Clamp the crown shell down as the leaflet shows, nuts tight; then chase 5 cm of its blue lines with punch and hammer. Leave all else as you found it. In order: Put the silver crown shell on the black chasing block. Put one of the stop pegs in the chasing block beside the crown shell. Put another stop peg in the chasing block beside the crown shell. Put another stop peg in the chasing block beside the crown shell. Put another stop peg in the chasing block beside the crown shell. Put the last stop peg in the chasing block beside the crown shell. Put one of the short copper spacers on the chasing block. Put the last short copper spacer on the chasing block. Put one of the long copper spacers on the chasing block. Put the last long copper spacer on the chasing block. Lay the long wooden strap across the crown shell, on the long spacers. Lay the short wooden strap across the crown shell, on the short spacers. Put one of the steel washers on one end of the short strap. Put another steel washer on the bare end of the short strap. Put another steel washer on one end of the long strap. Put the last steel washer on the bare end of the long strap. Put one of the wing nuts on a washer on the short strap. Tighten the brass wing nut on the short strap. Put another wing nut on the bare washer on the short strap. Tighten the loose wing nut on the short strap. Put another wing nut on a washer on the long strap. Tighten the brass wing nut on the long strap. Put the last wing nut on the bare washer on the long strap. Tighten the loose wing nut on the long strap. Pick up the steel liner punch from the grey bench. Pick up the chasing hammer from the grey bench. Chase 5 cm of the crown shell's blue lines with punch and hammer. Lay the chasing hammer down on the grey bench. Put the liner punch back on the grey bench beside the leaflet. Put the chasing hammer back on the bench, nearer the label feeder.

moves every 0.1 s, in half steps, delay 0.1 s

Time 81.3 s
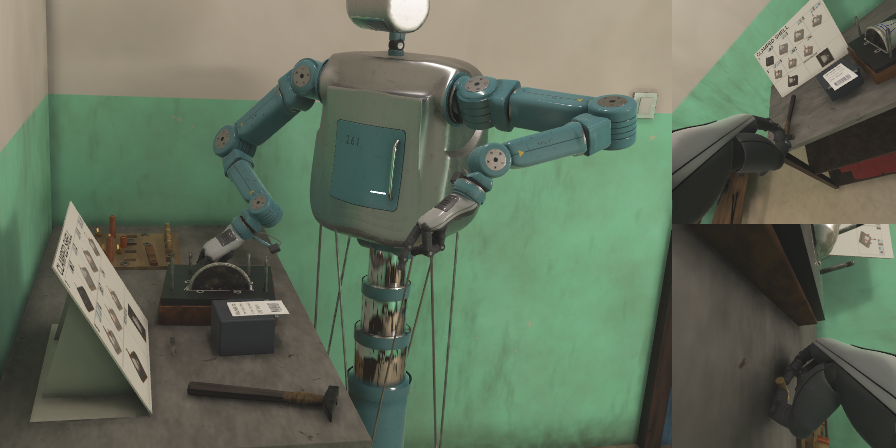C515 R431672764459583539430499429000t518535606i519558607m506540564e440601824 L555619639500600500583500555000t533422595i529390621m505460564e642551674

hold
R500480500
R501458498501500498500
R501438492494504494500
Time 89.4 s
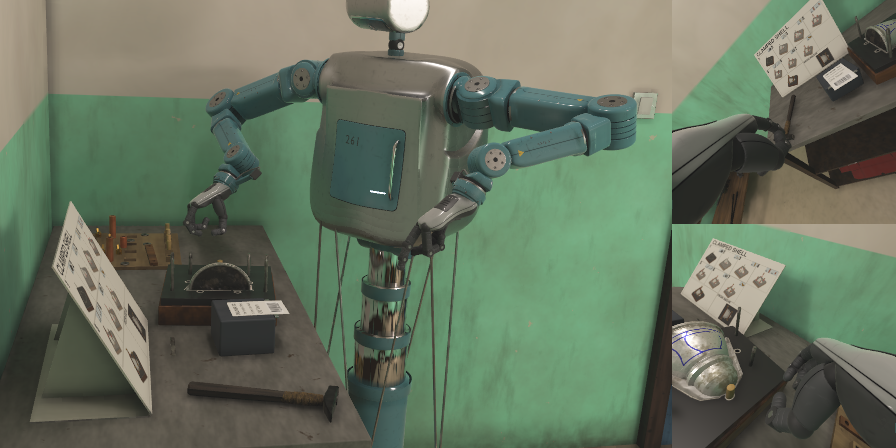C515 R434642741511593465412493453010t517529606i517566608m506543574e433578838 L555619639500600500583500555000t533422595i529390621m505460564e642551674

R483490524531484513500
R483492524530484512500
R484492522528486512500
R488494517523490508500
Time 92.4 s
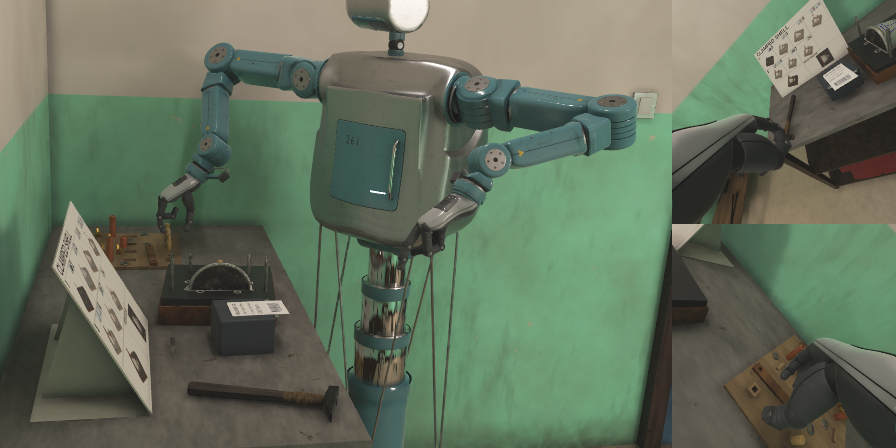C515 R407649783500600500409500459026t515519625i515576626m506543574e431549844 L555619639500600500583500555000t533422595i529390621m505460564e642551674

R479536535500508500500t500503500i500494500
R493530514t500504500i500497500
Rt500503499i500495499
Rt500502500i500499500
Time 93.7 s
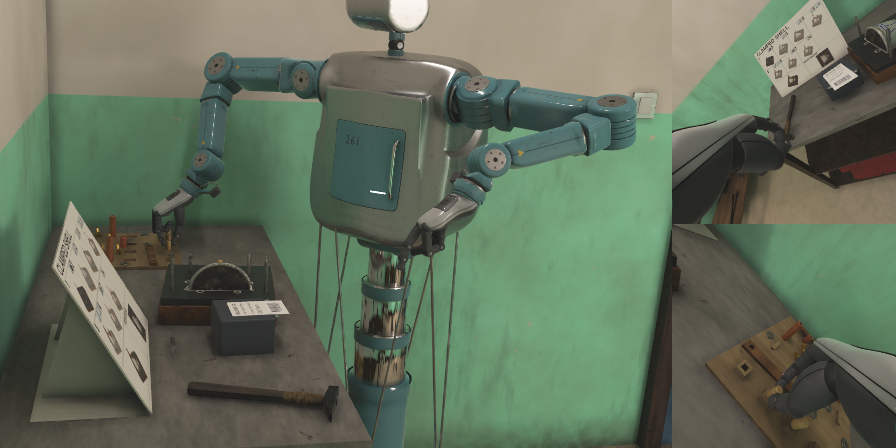C515 R402660790500600501407500464002t515534625i516559626m506543574e431555844 L555619639500600500583500555000t533422595i529390621m505460564e642551674

R500504500t501507497i501493497m500500499
Rt502513495i502488495m500500497
Rt502516495i502486495
Rt502515495m500500497
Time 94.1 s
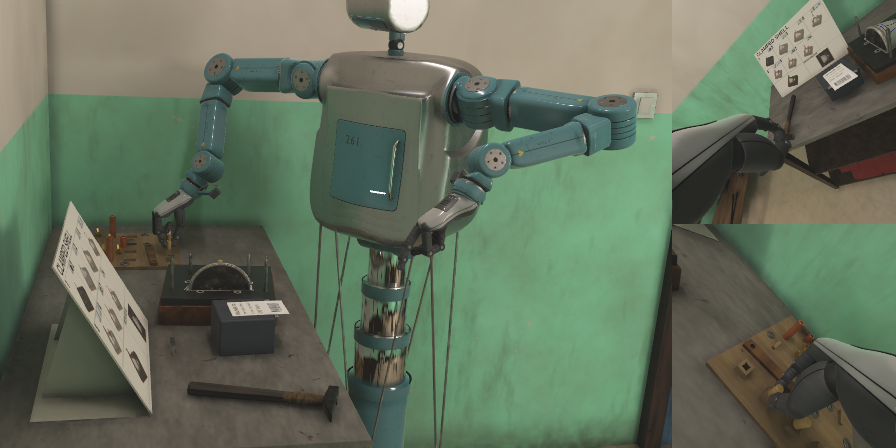C515 R403661790500600500407500464000t515535624i516556625m506543572e431556844 L555619639500600500583500555000t533422595i529390621m505460564e642551674

Rm500500497
Rm500500497
Ri503486494m500500497
hold
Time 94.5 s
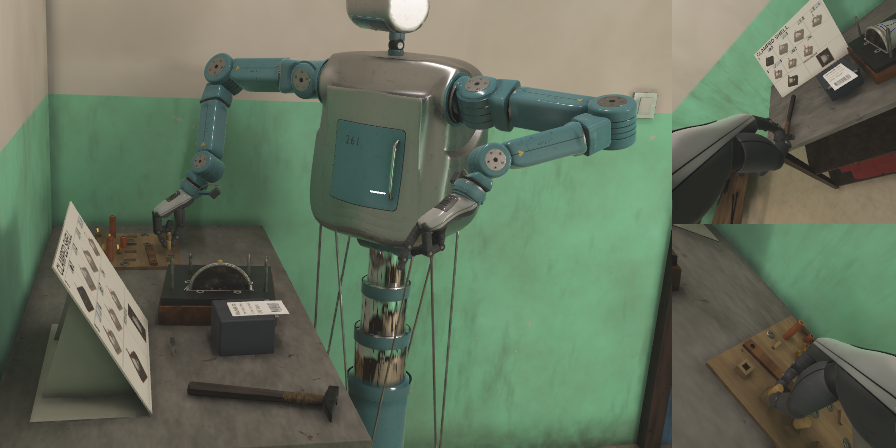C515 R403661790500600500407500464000t515536624i516557626m506544569e431556844 L555619639500600500583500555000t533422595i529390621m505460564e642551674

Rt502514496m500500497
R501490498
R501470498i501486495m500500497
R502446488500498500500
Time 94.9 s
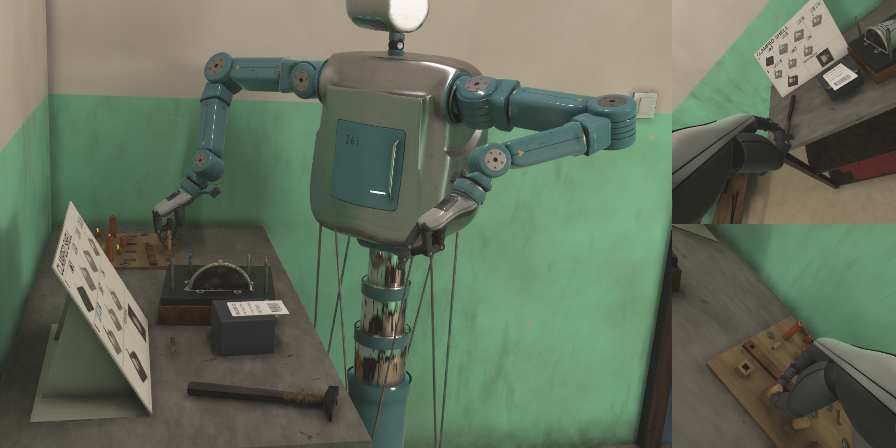C515 R403660790500600500407500465000t515536624i517556625m506544566e431555844 L555619639500600500583500555000t533422595i529390621m505460564e642551674

R509426469500496500500t503514495m500501498
R517430445500492500500t502511496i502488496
R524450419500488500500t502507498i501492498m500501498
R529468404500486500500t501505498i501494498m500500499
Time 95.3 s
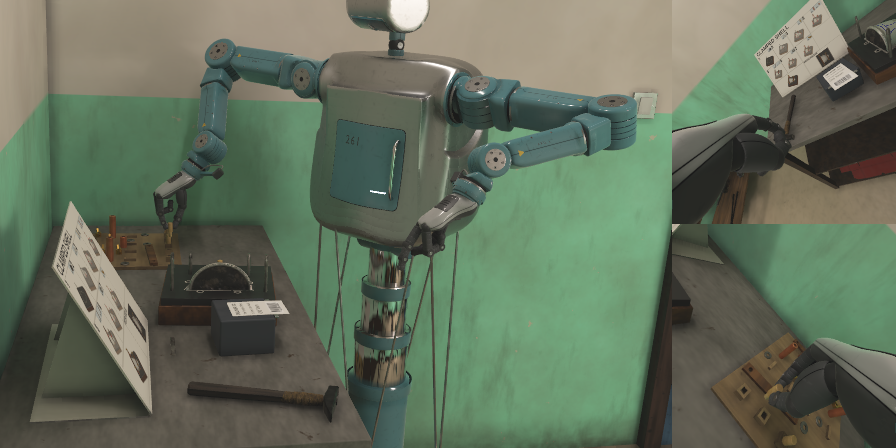C515 R405645781500600500408500461000t515536624i516557626m506545563e431546844 L555619639500600500583500555000t533422595i529390621m505460564e642551674

R532476397500484500500
R532478397500484500500t501506498m500500501
R532478397500484500500
R530476396500484500500e491594446
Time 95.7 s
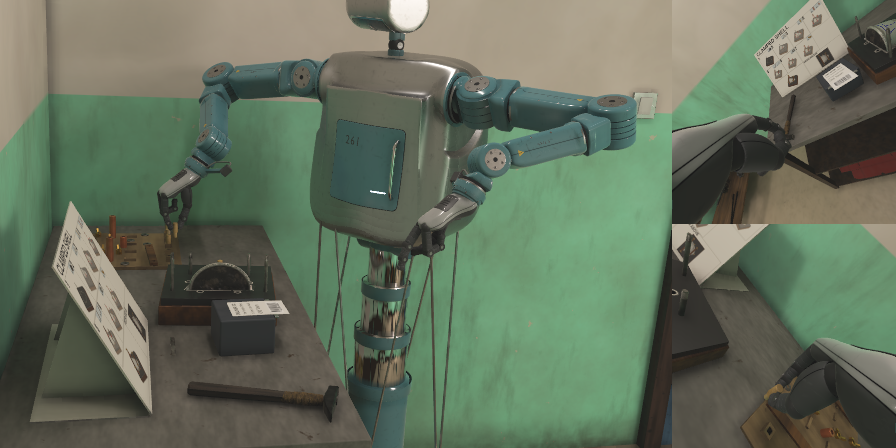C515 R411641762500600500412500452001t516535624i516557625m506545563e430562841 L555619639500600500583500555000t533422595i529390621m505460564e642551674

R530476396500484500500
R530478396499484502500
R532478397500484500500
R532478397498484499500
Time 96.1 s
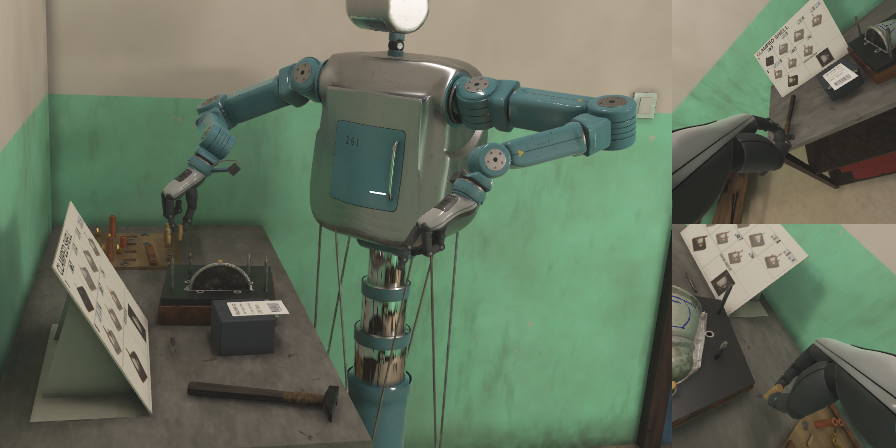C515 R419635737500600500420500441001t516535624i516557625m506545563e428581827 L555619639500600500583500555000t533422595i529390621m505460564e642551674

R532478397498484499500
R532486397499484502500
R532500397499484502500e510528400
R527528410498486499500e516524419
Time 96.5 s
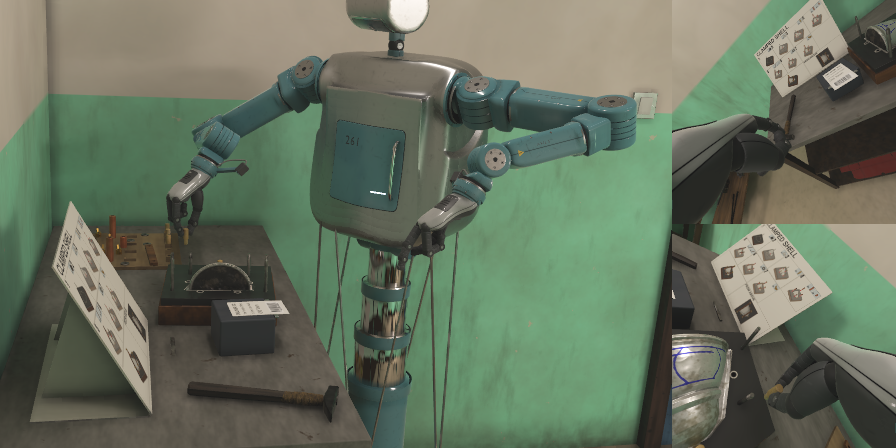C515 R426632715500600500427500431001t516535624i516557625m506545563e429592807 L555619639500600500583500555000t533422595i529390621m505460564e642551674

R521560433498490499500t501508498i501492498e521528446
R514572460t501510497i502491497
R506562483499498502500t501511497i502489496
R501542498t501512496i502488495
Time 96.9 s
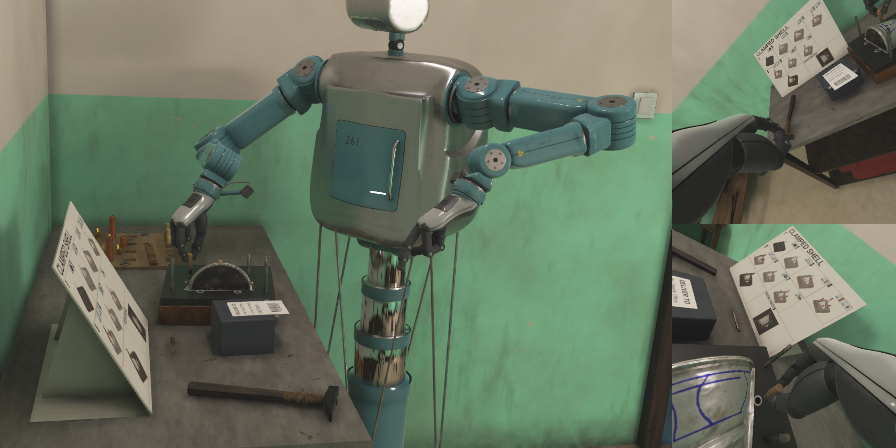C515 R430643703500600500432500427001t516535624i516557626m506545563e433598793 L555619639500600500583500555000t533422595i529390621m505460564e642551674

Rt501513496i502488495m500500499
R499506502498500499500t501508498i501492498
R500502500t501506498i501495498
R500500500m500500501
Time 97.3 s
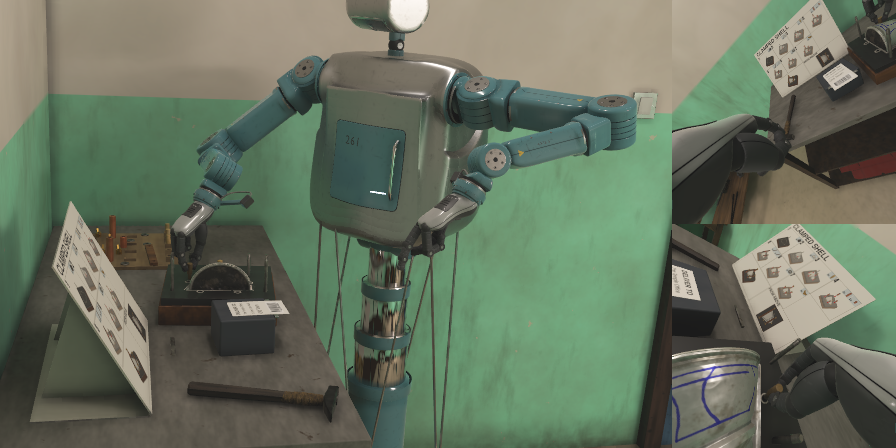C515 R430647702500600500432500427000t516535624i516557625m506545563e434600793 L555619639500600500583500555000t533422595i529390621m505460564e642551674

R500500500i501494498
R497502503497500497500
R494506504495500496500
R495506502
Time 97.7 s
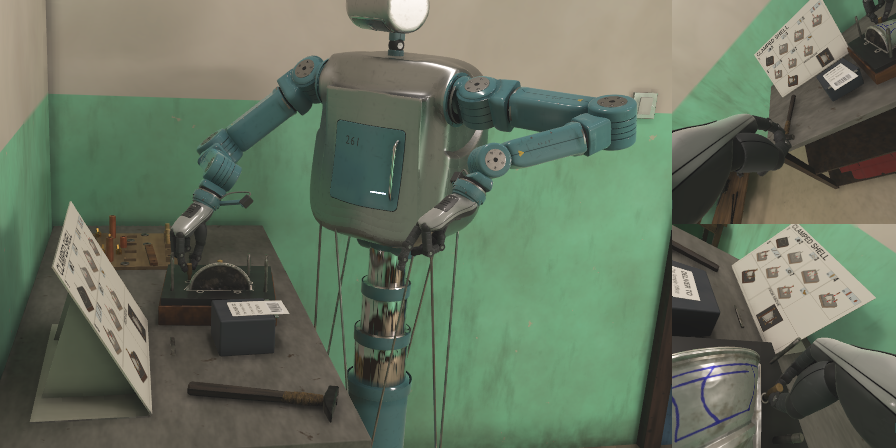C515 R429647703501600498432499427001t516535624i516557626m506545564e434600794 L555619639500600500583500555000t533422595i529390621m505460564e642551674

R497506501498500499500
hold
R499504502
R500506500
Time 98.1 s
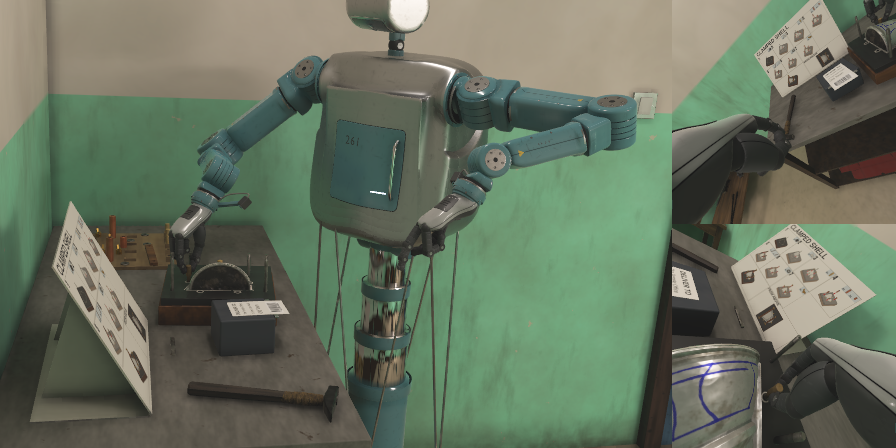C515 R429648703502600497432499427001t516535624i516557626m506545564e434600795 L555619639500600500583500555000t533422595i529390621m505460564e642551674

R500506500
R500506500
R500508500
R500510500
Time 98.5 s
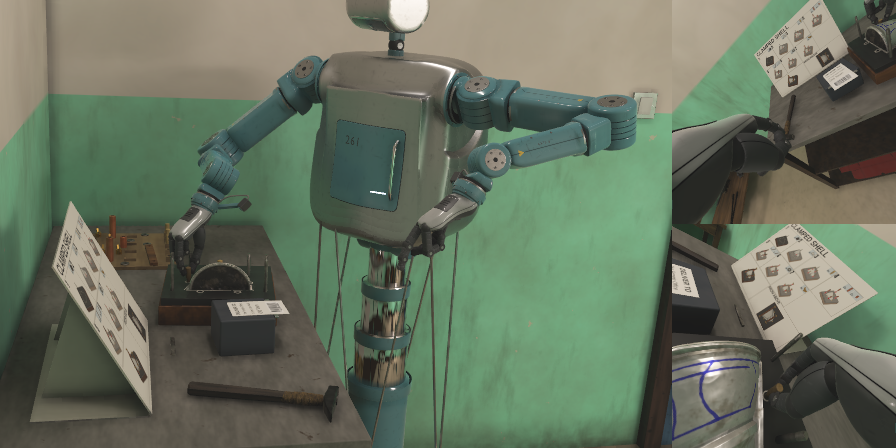C515 R429650703502600497432499427001t516535624i516557626m506545564e434600796 L555619639500600500583500555000t533422595i529390621m505460564e642551674

R500510500
R500510500
R500510500
hold
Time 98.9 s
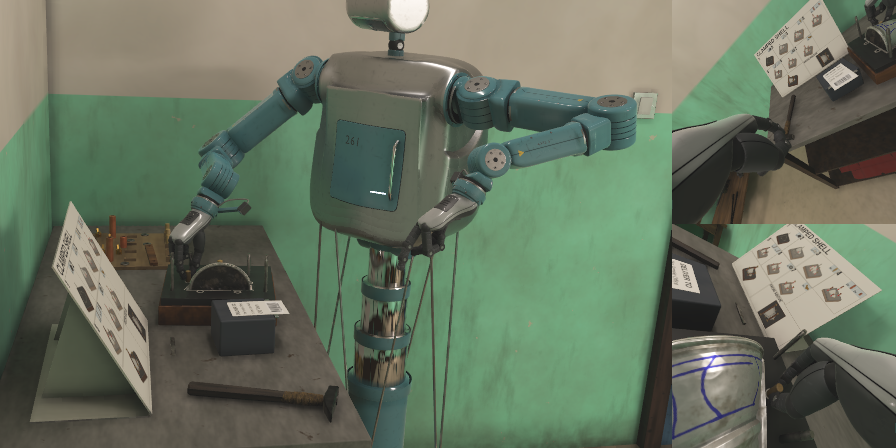C515 R429652703502600497432499427001t516535624i516557626m506545564e435601796 L555619639500600500583500555000t533422595i529390621m505460564e642551674

hold
Rt501505499
Rt500502499i500498499
Rt500499500i500501500
